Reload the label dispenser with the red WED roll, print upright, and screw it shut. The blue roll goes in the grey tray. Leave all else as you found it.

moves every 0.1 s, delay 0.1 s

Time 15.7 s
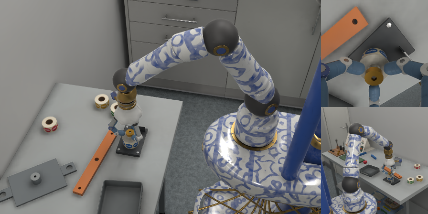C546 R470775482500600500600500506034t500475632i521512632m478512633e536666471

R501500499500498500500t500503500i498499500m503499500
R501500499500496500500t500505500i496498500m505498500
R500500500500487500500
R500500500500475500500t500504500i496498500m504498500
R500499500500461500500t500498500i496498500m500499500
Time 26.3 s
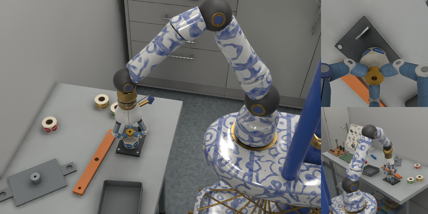C546 R470775482500600500520500402023t500480632i516510632m483510632e535666498

R500499501500443500500
R500499500500443500500
R500498500500443500500
R500498500500443500500
R500498500500444500500
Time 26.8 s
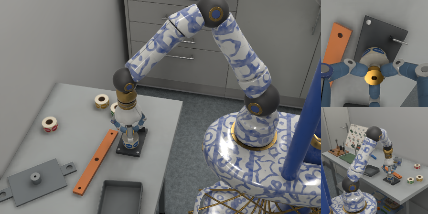C546 R470775482500600500595500469023t500480632i516510632m483510632e534668506

R500498500500447500500e498508519
R500498500500467501500
R500498500500488501500
hold
hold
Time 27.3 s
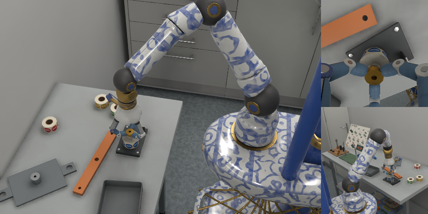C546 R470775482500600500596500529023t500480632i516509632m483510632e534671513

R500498500500501500500t500504498i493497496m507497497
R500498500500504500500t500501499i497499499m502499499
R500498500500513500500t500499500i501500500m499500500
R500499500500525500500t500499500i501501500
R500499500499539500500t500498499i502501499m499501499
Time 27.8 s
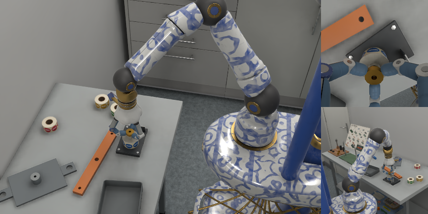C546 R470774482500600500599500516026t500479633i518510633m482511633e534671512

R501499500499550500500t500497499m498501499
R501500500500556500500i502502499m497501499
R500500500500557500500t500498500m497501500
R500500500500556499500i503502500m499500500
R500499500500556500500t500499501
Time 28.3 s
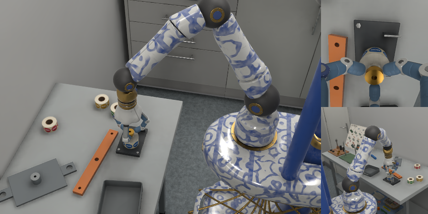C546 R470774482500600500570500429032t500476632i520512632m479513632e535667504

R500500500500557500500m500500501
R501500500500556500500
R500500500500556500500
R500500500500557500500
R500500500499557500500
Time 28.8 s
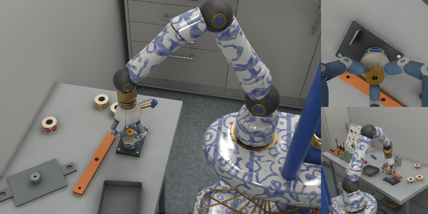C546 R470774482500600501463501407034t500475633i522513632m479513633e536665495

R500500500499556500500
R500500500500556500500
R500500500500557500500
R500499500500556500500
R500499501500556500500
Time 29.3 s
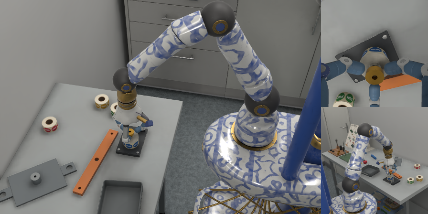C546 R470774482500600500403500475034t500475633i522513632m479513633e536664490

R500500500500556500500
R501500500500557500500
R501500500500557500500
R500500500500556500500
R500500500500556500500
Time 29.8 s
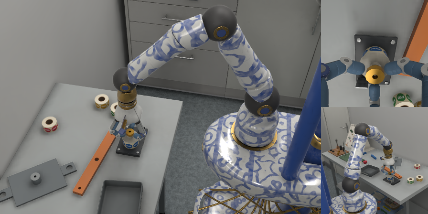C546 R470774482500600500430500571034t500475633i522513632m479513633e537664484

R500500500500556500500
R500500500500556500500
R500500500500557500500
R500500500500557500500
R500500500500557500500
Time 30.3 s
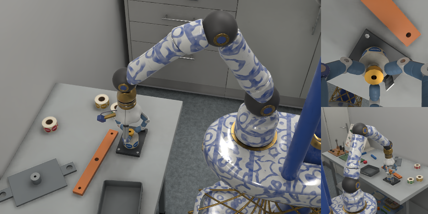C546 R470774482500600500526500596034t500475633i522513632m479513633e537664479

R500500500500556500500
R500500501500556500500
R501500500500556500500
R500500500501553500500
R500499500501534500500
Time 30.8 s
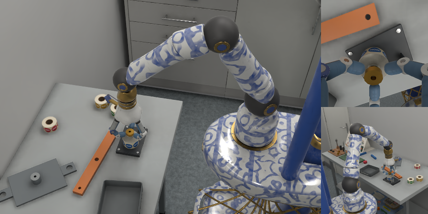C546 R470774482500600500596500526034t500475633i522513632m479513633e537665473

R500499500500513500500
hold
hold
R499500500500498500500t500503500i498499500m503498500
R499501501500496500500t500506500i496498500m504497500
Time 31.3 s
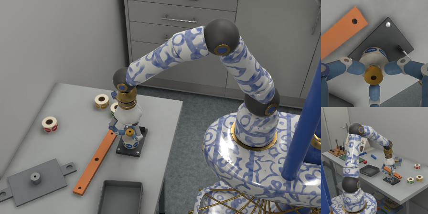C546 R470774482500600500600500506034t500475633i522513632m479513633e537665471

R500501501500487500500m504497500
R500500500500475500500t500504500i496497500m501500500
R500500500500461500500t500498499i496497500
R500500500500450500500t500498499i496497500
R501500500500444500500t500501499i499500499m503499498
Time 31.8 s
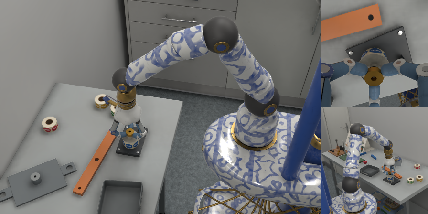C546 R470774482500600500582500558026t500478632i517509633m481511633e536665474

R501500500500443500500t500505498i496498497m507497497
R500500500500444500500t500507497i493496495m510495495
R500499500500444500500t500507496i491495494m510495494
R500499500500443500500m509495495
R500499501499443500500
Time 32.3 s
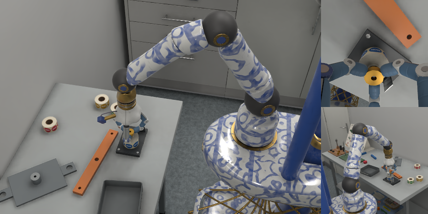C546 R470775482500600501501499600023t500480632i516509632m483510632e536665479

R501499501499443500500t500506497
R501499501500443500500m508496495
R501499500500444500500e500500514
R500499501500444500500
R500499501500443500500
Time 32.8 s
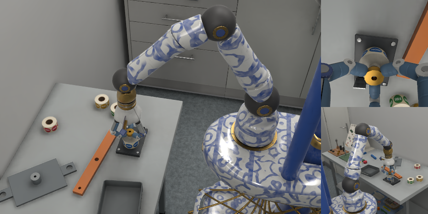C546 R470775482500600500414500551023t500480632i517509632m483510632e536664485

R501499501500443500500
R501499501500444500500
R500499501500444500500
R500499501500443500500
R500499501500443500500
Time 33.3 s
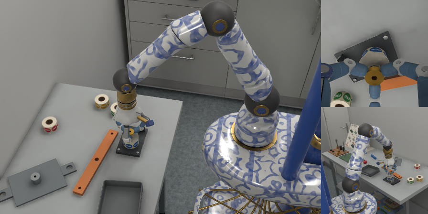C546 R470775482500600500413500451023t500480632i517509632m483510632e536665491

R500499501500444500500
R500499501500443500500
R500499501500443500500
R500499501500443500500
R500499501500444500500
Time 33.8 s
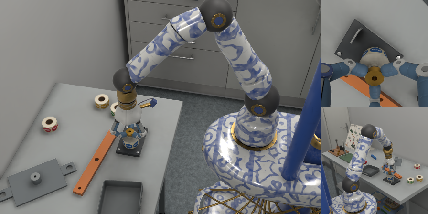C546 R470775482500600500510500401023t500481632i517510632m483511632e535666498

R500499501500444500500
R500499501500443500500
R500499501500443500500
R499498501500443500500
R500498500500444500500
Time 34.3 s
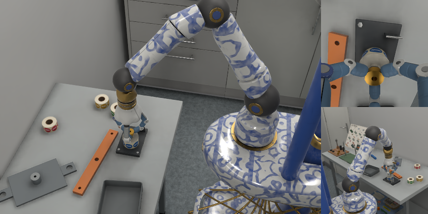C546 R470775482500600500586500450023t500481632i516510632m483511632e535668505

R500498500500444500500
R500498501500447500500
R500498501500467500500
R500500500500488500500t500506496i492496495
hold
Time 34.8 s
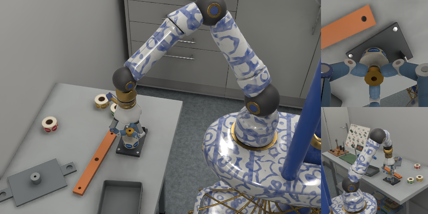C546 R470774482500600500596500528023t500481632i516509632m483510632e534671512

hold
R498489501e503499504
R492480503500501500500e503502508
R475482510500504500500e491512512
R459490516499506500500t500505497i493496496m508495496
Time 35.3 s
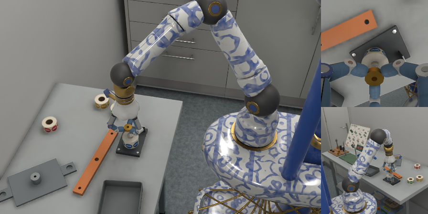C546 R468769483500600500596500528023t500481631i516510632m483511632e534671514

R449498521499507500500i492496496m508495495
R447502521500507501500
R447506521501507501500
R448510520500507501500
R454521518500506501500
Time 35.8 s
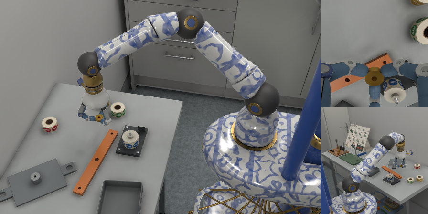C546 R441769494501600500599499516023t500481631i516510632m483511632e519686516

R463532515500505501500
R478537508
R492536503
R499528500501500501500
R500518499
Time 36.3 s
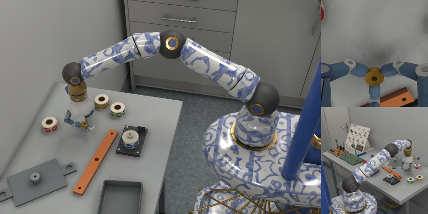C546 R428787499500600499600500510023t500481631i516510632m483511632e505705514

R500511500i493496496m507496496
R501507500t500503498i494497497m505497497
R500504500
R500501500
hold
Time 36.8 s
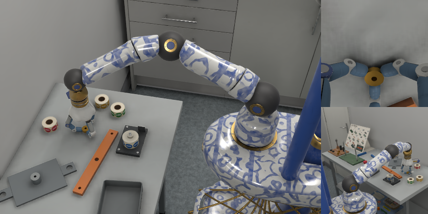C546 R428791499500600500600500510023t500480631i516510632m483511632e505706514

hold
Rt500502499i497499499m503498499
R500499500t500501500i499500500m501500500
Rt500499500i501500500m499501500
R500499500t500498500i501501500m499501500
R500498500t500497500i502501500m498501500
R500495500t500497500i502502500m498501500
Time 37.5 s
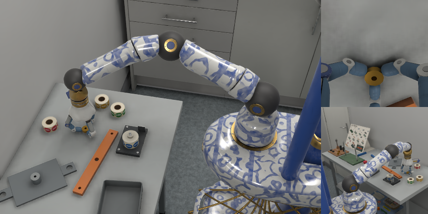C546 R428790499500600500600500510028t500478632i518511633m481512633e505706514

R500488500i503502500m497501500
R500479500t500498500i503502500m498501500
R501470500
R503464499
R515463494t500499501
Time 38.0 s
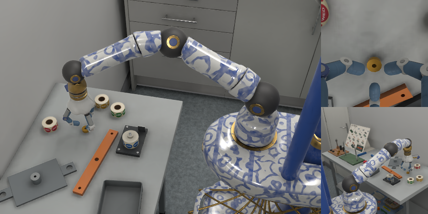C546 R428780499500600500600500510034t500475632i521513633m478513633e507702513

R529467489e524466508
R542477484e531463510
R548488481
R552496479
R552498479
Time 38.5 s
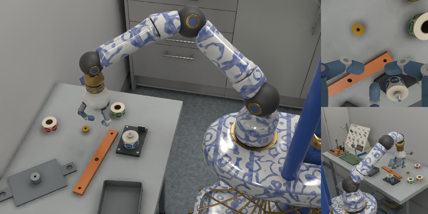C546 R447768491499600500600501510035t500474633i522513633m478513633e520685516

R550500480
R546502482500499499500
R533506487
R520508492
R509506496
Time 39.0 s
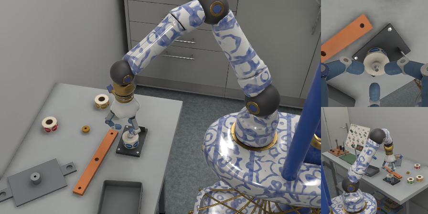C546 R469769482499600500599501510035t500474633i522513633m478513633e535671513

hold
hold
hold
R500509500
R500517499
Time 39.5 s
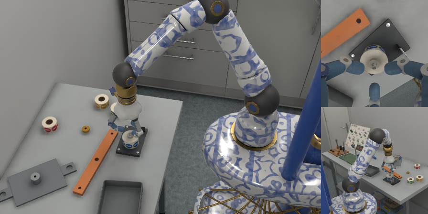C546 R470770482500600500599500510035t500474633i522513633m478513633e536670513

R500518499
R500515500
R500512500
R500508500
hold
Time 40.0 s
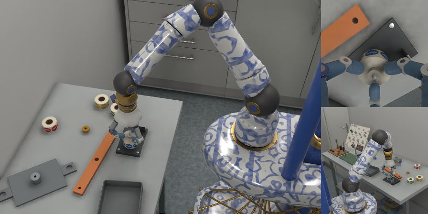C546 R470778481500600500599500510034t500474633i521513632m479513632e532673514

R500502501
Ri501500501m499500501
hold
Rt500503500i499499501m501499501
Rt500505501i497498501m504498501
hold
Rt500504501i496498501m504498501
Rt500503500i496498500m504498500
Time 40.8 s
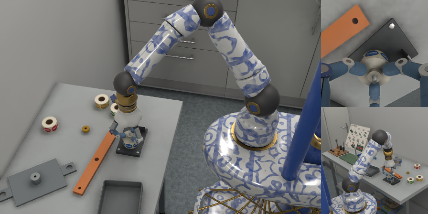C546 R470778482500600500599500510027t500479633i519511632m481511632e532673514

Rt500503500i496498500m504498500
Rt500503500i496497500m504498500
Rt500503501m499500501
Rt500499500i501500500m500499500
Rt500500499i498499498m503498498
R500501500t500502498i496497497m506497497
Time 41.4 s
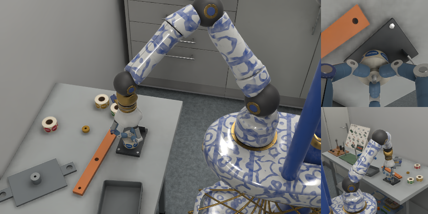C546 R470778482500600500599500510018t500484632i514508632m485509632e532673514

R500494500
R500487500
R501481500m504497498
R501479502
R504480510500502499500i495499498
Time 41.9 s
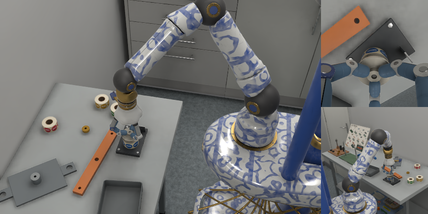C546 R470774482500600500599500510016t500483632i514507631m486508632e534672514

R507484519500504499500
R512490530500505500500
R516497539500506500500
R517501544500507500500
R517504544500508499500
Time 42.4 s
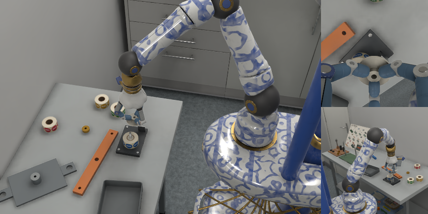C546 R475767494500600500600500503016t500483632i513508631m486508632e544667516

R517507543500508499500
R517511542500507500500e515503520
R514520536501506500500e509508524
R511529528501505500500
R505534515
